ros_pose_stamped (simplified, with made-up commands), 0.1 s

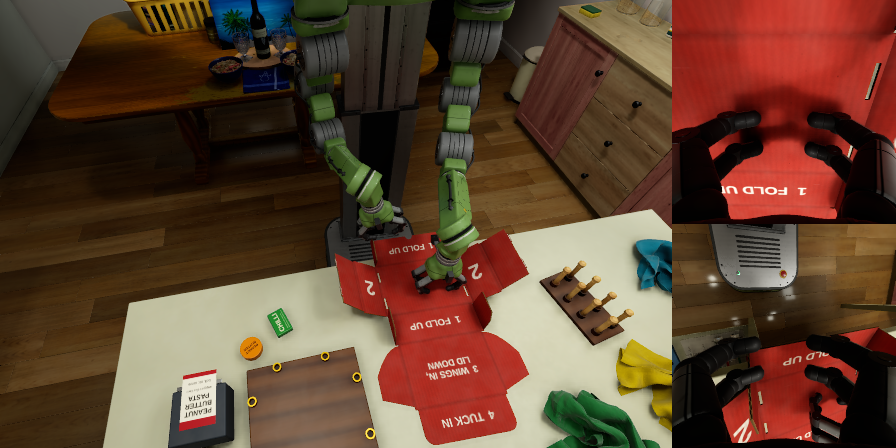R 349 -62 67, -9 29 -95, 2 96 29, 44, tips 18 -30 131, 18 30 131, -18 30 130, -18 -30 130. L 516 59 1, 2 -2 -100, -1 100 -2, 45, tips 19 30 130, 18 -31 131, -18 -30 130, -18 31 131. Base. Camera 968 -259 929, -61 5 -79, 12 99 -3
right_pose: {position: {x: 0.3491, y: -0.0624, z: 0.0673}, orientation: {x: -0.002, y: -0.988, z: -0.147, w: 0.046}}
right_gripper: {position: 0.0442}
right_thumb: {thumb_x: 0.0179, thumb_y: -0.0301, thumb_z: 0.1306}
right_index: {index_x: 0.0184, index_y: 0.0301, index_z: 0.1308}
right_middle: {middle_x: -0.0184, middle_y: 0.0302, middle_z: 0.1304}
right_ring: {ring_x: -0.0184, ring_y: -0.0305, ring_z: 0.1305}
left_pose: {position: {x: 0.5163, y: 0.0590, z: 0.0009}, orientation: {x: -0.007, y: 1.000, z: -0.010, w: 0.009}}
left_gripper: {position: 0.0451}
left_thumb: {thumb_x: 0.0187, thumb_y: 0.0303, thumb_z: 0.1305}
left_index: {index_x: 0.0184, index_y: -0.0308, index_z: 0.1308}
left_middle: {middle_x: -0.0184, middle_y: -0.0303, middle_z: 0.1304}
left_ring: {ring_x: -0.0184, ring_y: 0.0311, ring_z: 0.1306}
base: {forward: 0.0000, left: 0.0000, turn_left: 0.000}

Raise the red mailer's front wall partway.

right_pose: {position: {x: 0.3746, y: -0.0620, z: 0.0814}, orientation: {x: 0.001, y: -0.988, z: -0.148, w: 0.032}}
right_gripper: {position: 0.0443}
right_thumb: {thumb_x: 0.0179, thumb_y: -0.0303, thumb_z: 0.1306}
right_index: {index_x: 0.0184, index_y: 0.0298, index_z: 0.1310}
right_middle: {middle_x: -0.0184, middle_y: 0.0296, middle_z: 0.1312}
right_ring: {ring_x: -0.0184, ring_y: -0.0301, ring_z: 0.1301}
left_pose: {position: {x: 0.5104, y: 0.0609, z: -0.0191}, orientation: {x: -0.007, y: 1.000, z: -0.017, w: -0.003}}
left_gripper: {position: 0.0548}
left_thumb: {thumb_x: 0.0190, thumb_y: 0.0335, thumb_z: 0.1334}
left_index: {index_x: 0.0184, index_y: -0.0371, index_z: 0.1344}
left_middle: {middle_x: -0.0184, middle_y: -0.0299, middle_z: 0.1309}
left_ring: {ring_x: -0.0184, ring_y: 0.0431, ring_z: 0.1382}
base: {forward: 0.0001, left: 0.0000, turn_left: 0.000}
